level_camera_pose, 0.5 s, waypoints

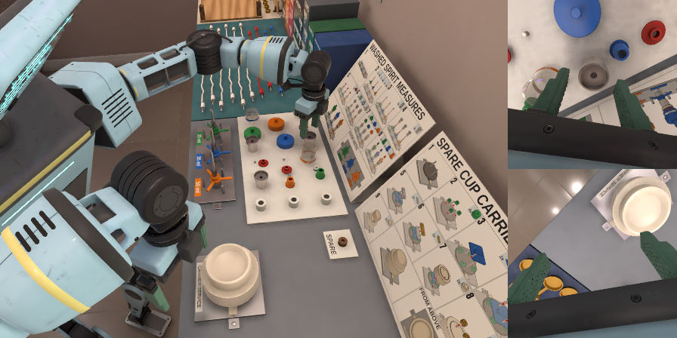R -138 518 278, 0 100 0, 41 0 91, 110. L 144 683 838, -1 100 0, 63 1 78, 55. Base. Camera 755, -3 71 70, 100 4 0
R466629320500600500541500591110 L536671459499600500563501578055 B500500500

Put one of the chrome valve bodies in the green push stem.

R465629320 L537679459500600500564500577055
